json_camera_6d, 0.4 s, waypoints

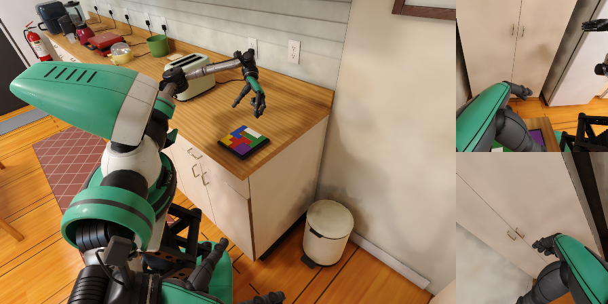R 31 187 402, 69 -23 68, 68 52 -52, 96, tips 15 -12 123, 21 106 124, 4 106 125, -13 107 122, -28 104 102. L 68 -167 1001, -45 89 6, -72 -40 57, 96, tips 15 12 123, 24 -106 124, 6 -106 126, -10 -41 66, -21 -39 59. Base. Camera 737, -11 -74 -66
{"right": {"position": [0.031, 0.187, 0.402], "rotation": [0.232, -0.824, -0.517, 0.682, 0.517, -0.518], "gripper": 0.096, "thumb": [0.015, -0.012, 0.123], "index": [0.021, 0.106, 0.124], "middle": [0.004, 0.106, 0.125], "ring": [-0.013, 0.107, 0.122], "little": [-0.028, 0.104, 0.102]}, "left": {"position": [0.068, -0.167, 1.001], "rotation": [-0.536, -0.211, -0.817, -0.717, -0.397, 0.573], "gripper": 0.096, "thumb": [0.015, 0.012, 0.123], "index": [0.024, -0.106, 0.124], "middle": [0.006, -0.106, 0.126], "ring": [-0.010, -0.041, 0.066], "little": [-0.021, -0.039, 0.059]}, "base": [0.000, 0.000, 0.000]}

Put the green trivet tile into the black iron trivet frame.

{"done": true}
